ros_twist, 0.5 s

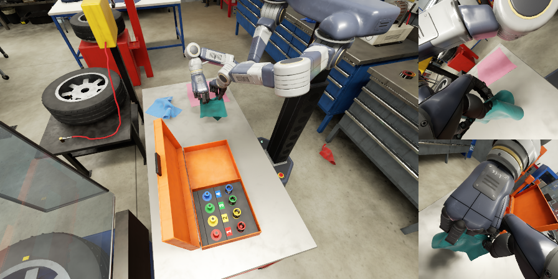R 497 2 185, -6 -1 -100, 0 100 -1, 0, tips 17 43 123, 24 56 125, 5 53 124, -11 43 56, -22 42 51. L 417 2 187, 5 1 -100, 0 100 1, 0, tips 12 -43 122, 22 -58 124, 6 -58 125, -10 -43 56, -22 -42 51. Base. Camera 670 765 817, -16 -62 -77, -97 26 -1

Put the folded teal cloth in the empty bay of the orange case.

right_twist: {linear: {x: -0.006, y: -0.006, z: -0.009}, angular: {x: 0.02, y: 0.16, z: -0.12}}
right_gripper: {position: 0.000}
right_thumb: {thumb_x: 0.000, thumb_y: 0.000, thumb_z: 0.000}
right_index: {index_x: 0.000, index_y: 0.000, index_z: 0.000}
right_middle: {middle_x: 0.000, middle_y: 0.000, middle_z: 0.000}
right_ring: {ring_x: 0.000, ring_y: 0.000, ring_z: 0.000}
right_little: {little_x: 0.000, little_y: 0.000, little_z: 0.000}
left_twist: {linear: {x: 0.002, y: 0.004, z: 0.004}, angular: {x: -0.01, y: 0.06, z: -0.09}}
left_gripper: {position: 0.000}
left_thumb: {thumb_x: 0.000, thumb_y: 0.000, thumb_z: 0.000}
left_index: {index_x: 0.000, index_y: 0.000, index_z: 0.000}
left_middle: {middle_x: 0.000, middle_y: 0.000, middle_z: 0.000}
left_ring: {ring_x: 0.000, ring_y: 0.000, ring_z: 0.000}
left_little: {little_x: 0.000, little_y: 0.000, little_z: 0.000}
cmd_vel: {linear: {x: 0.000, y: 0.000}, angular: {z: 0.000}}
